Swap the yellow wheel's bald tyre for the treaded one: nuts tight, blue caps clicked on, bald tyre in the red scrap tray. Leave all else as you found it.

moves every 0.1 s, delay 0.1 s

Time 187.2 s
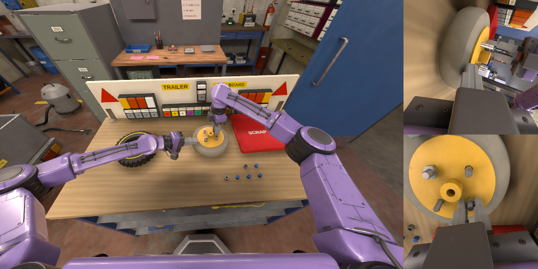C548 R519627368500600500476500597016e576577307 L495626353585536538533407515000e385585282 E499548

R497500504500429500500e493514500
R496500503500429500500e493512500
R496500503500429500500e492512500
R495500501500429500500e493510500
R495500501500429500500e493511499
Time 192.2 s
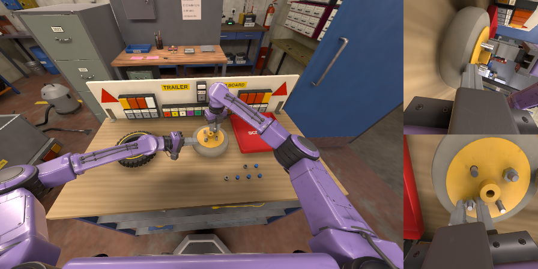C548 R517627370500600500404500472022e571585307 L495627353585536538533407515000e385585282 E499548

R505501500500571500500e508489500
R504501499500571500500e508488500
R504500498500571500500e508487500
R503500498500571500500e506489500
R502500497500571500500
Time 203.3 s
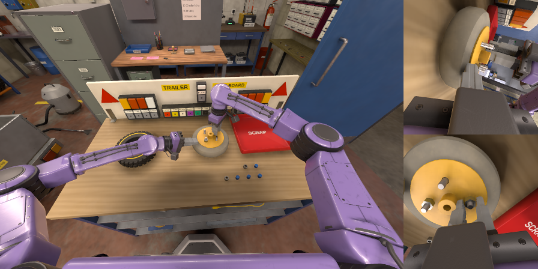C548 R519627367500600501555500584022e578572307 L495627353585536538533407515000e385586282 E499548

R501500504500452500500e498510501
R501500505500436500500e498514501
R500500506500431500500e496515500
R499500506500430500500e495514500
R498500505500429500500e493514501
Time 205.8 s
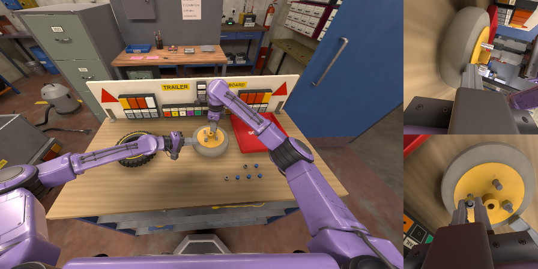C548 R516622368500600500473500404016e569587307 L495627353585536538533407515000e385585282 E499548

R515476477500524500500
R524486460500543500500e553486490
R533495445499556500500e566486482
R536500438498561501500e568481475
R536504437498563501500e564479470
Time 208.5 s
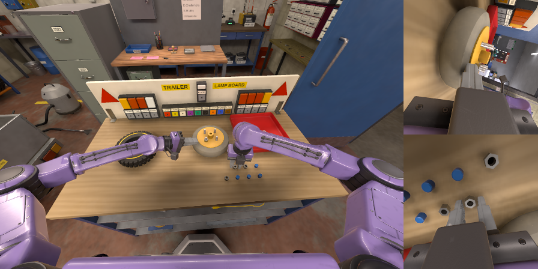C548 R539641327500600500401500511026e613585287 L495627353585536538533407515000e385585282 E499548

R494443506500505500500e493473509
R486447512500512500500
R475460520499526500500
R465475527499541500500
R458488533500553500500e457475527
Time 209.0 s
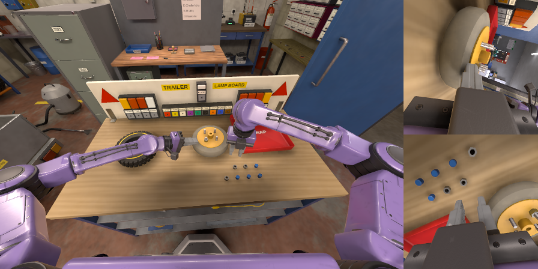C548 R535617331500600500403500525026e608573292 L495627353585536538533407515000e385585282 E499548

R453495537500558500500e450481527
R450499539501559500500e446484524
R449501539501559500500e442483520
R455506534501552500500e448488514
R466512527501540501500e459497510
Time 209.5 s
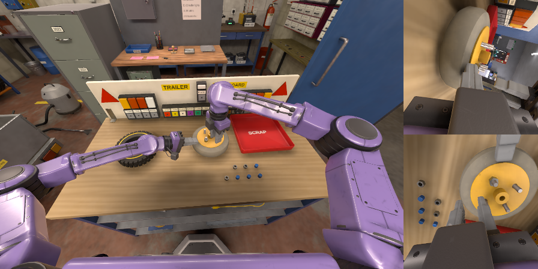C548 R514614346501600499458501591026e585562304 L495627353585536539533407515000e385585282 E499548

R480520518501524501500
R491526510501512501500
R497526505500515501500
R500522503500531500500e499502500
R501516504500547500496e497496500
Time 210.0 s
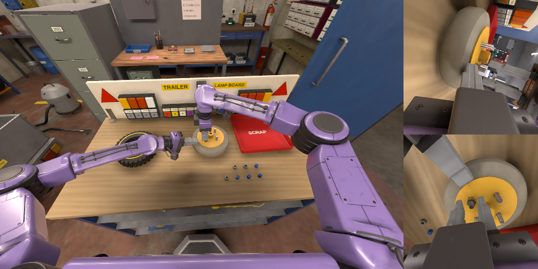C548 R504622354500600500499500600026e573563307 L495626353585536538533407515000e385585282 E499548

R502513504500555500500e498493499
R502510504500546500500e498494499
R501506503500527500500
hold
R500501501
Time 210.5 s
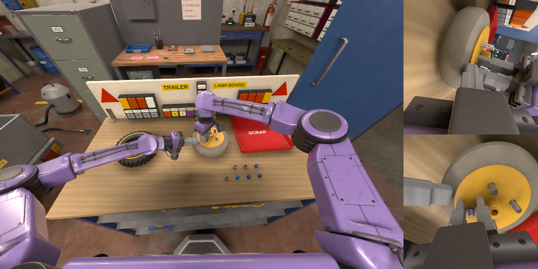C548 R505627355500600500562500578022e572561307 L495627353585536538533407515000e385585282 E499548

R500501501500500500500
hold
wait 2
R500500500500485500500
R500500499500473500478
R500501499500476500500
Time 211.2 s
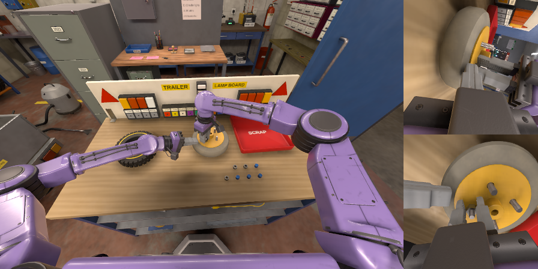C548 R504627355500600500560500580022e572561307 L495627353585536538533407515000e385585282 E499548

R500501500500488500500
R500501501
R500501501500495500500
R500501500500477500500e501509502
R499501498500455500500
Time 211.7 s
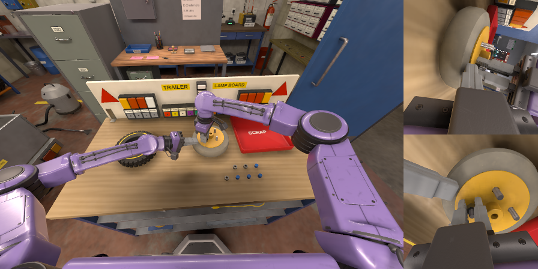C548 R504627354500600500540500591016e572562307 L495627353585536538533407515000e385585282 E499548

R500501497500441500500e505518502
R500501497500436500500
R501501497500435500500e505519501
R502501497500435500500
R503501498500435500500e505519500 Le502499502
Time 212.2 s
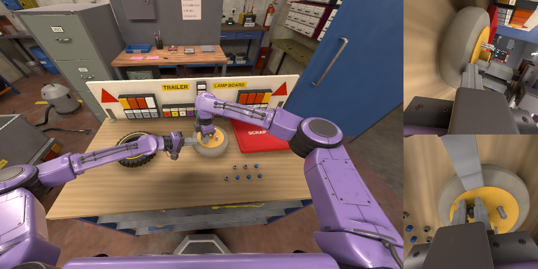C548 R504627353500600500467500595016e574569307 L495627353585536538533407515000e385585282 E499548

R503501498500435500500
R504501499500435500500e505518499
R504501500500436500500e503518499
R504501501500436500500e501521499
R504501501500435500500e500519499
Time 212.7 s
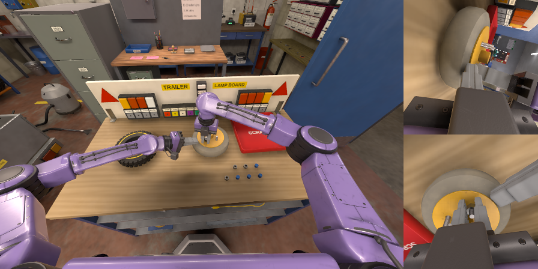C548 R506627352500600500401500511016e577577307 L495626353585536538533407515000e385585282 E499548

R504501502500435500500e501517498
R503501503500439500500e498515499
R502501502500458500500
R501501501500483500510
R499501500500519500506
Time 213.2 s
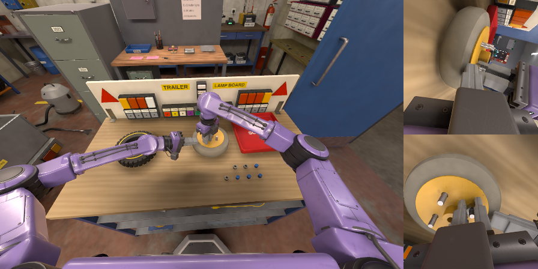C548 R507627353500600500433500426016e576584306 L495627353585536538533407515000e385585282 E499548

R498501500500548500500e502487501
R497500500500566500500e501485501
R496500500500570500500
R496500500500571500500e498481502
R496501501500571500500e499482501
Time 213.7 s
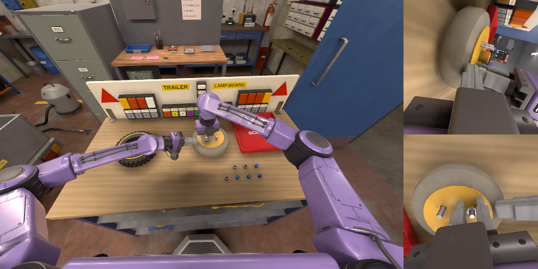C548 R507627352500600500404500472022e576579307 L495627353585536538533407515000e385585282 E499548

R496501502500571500500e496483501
R496500504500571500500e494482501
R497500504500571500500e495481500
R498501505500571500500e494482500
R499501506500571501500e495480499
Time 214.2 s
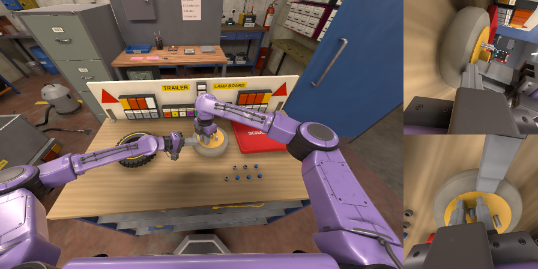C548 R505628352500600500433500575022e575572307 L495627353585536538533407515000e385586282 E499548

R500500506500570501500e495481499
R501500505500570500500e495481498
R502500505500566500500e495483498
R501501504500546500500
R501501502500519500478
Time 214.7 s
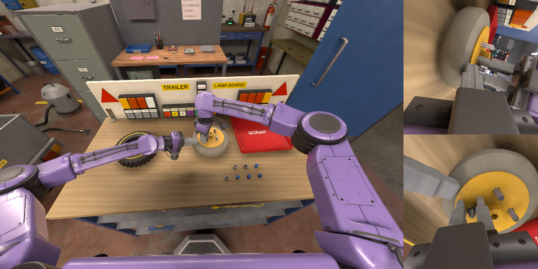C548 R504627355500600500547500588022e572562307 L495627353585536538533407515000e385585282 E499548

R499501500499481500500
R499501498499452500500e504515502
R499501497500435500500
R500501496500430500500e506519502
R501501496500429500500e507520501
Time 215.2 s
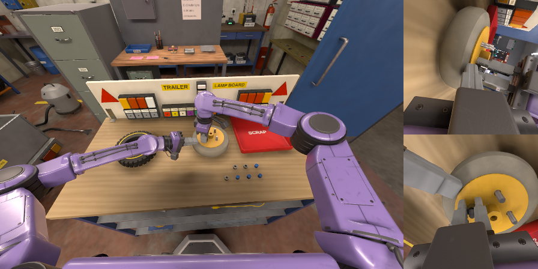C548 R504627354500600500520500598016e573565307 L495627353585536538533407515000e385585282 E499548

R502501497500429500500e506520501
R503501497500429500500
R504501498500429500500e506519500
R504501499500429500500e505522499
R504501500500429500500e504521499
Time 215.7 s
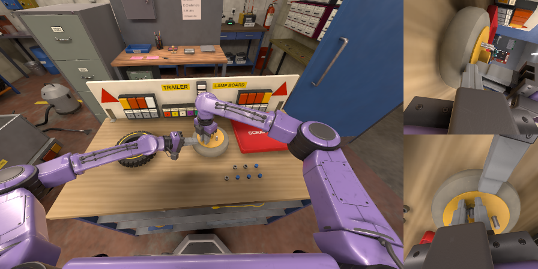C548 R505627352500600500428500569016e576573307 L495627353585536538533407515000e385585282 E499548

R505501501500429500500e503518499
R505501502500429500500e501519499
R504501503500429500500e499519499
R504500503500434500500e498517499
R502501503500454500500e498512499
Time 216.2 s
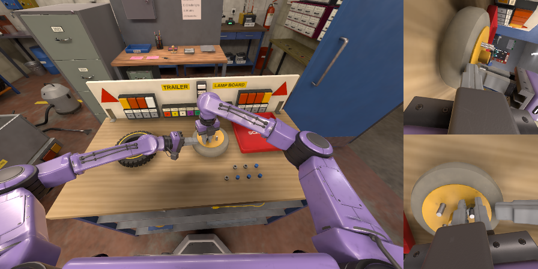C548 R507627352500600500407500464016e577582307 L495627353585536538533407515000e385585282 E499548

hold
hold
R500501501
hold
R500501501500504500510
